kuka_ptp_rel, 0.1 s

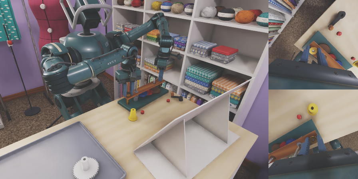R joints 100 27 -83 107 102 -98 -76, 395 -64 84, 0 0 -100, -39 -92 0, 25. L joints 132 41 -125 108 119 -77 77, 429 188 84, 0 -2 -100, 39 -92 2, 25. Torso joints 278. Base. Camera 843 -605 520, -52 69 -51, 78 62 4

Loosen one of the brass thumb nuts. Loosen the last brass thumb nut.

R: PTP_REL {A1 -0.66, A2 -0.38, A3 0.85, A4 -0.04, A5 -0.65, A6 -0.87, A7 -11.18}
R: GRIP(0.0)
L: PTP_REL {A1 0.37, A2 -0.12, A3 -0.49, A4 -0.07, A5 0.38, A6 0.22, A7 11.47}
L: GRIP(0.0)
